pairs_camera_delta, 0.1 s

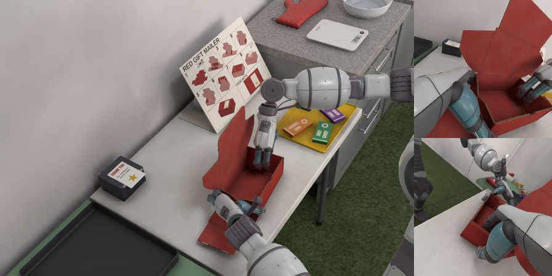R 211 77 1756, 8 72 69, -40 66 -64, 31, tips 21 32 153, 30 83 155, 6 84 154. L 112 209 1645, 45 -3 89, 85 31 -42, 119, tips 22 21 147, 29 -142 144, 6 -138 148. Base. Camera 1338, -8 -72 -69

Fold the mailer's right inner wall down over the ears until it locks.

R: position x=+1 y=+2 z=+2 rotation rx=+0.1 ry=+0.2 rz=+0.1 grip=-2 thumb thumb_x=+0 thumb_y=+1 thumb_z=+0 index index_x=+0 index_y=-2 index_z=-1 middle middle_x=+0 middle_y=-1 middle_z=+0 | L: position x=+0 y=+1 z=+0 rotation rx=+0.0 ry=+0.0 rz=-0.2 thumb thumb_x=+1 thumb_y=-6 thumb_z=+2 index index_x=+0 index_y=+4 index_z=+2 middle middle_x=+0 middle_y=+1 middle_z=+0 | base forward=+0 left=+0 turn_left=+0.0
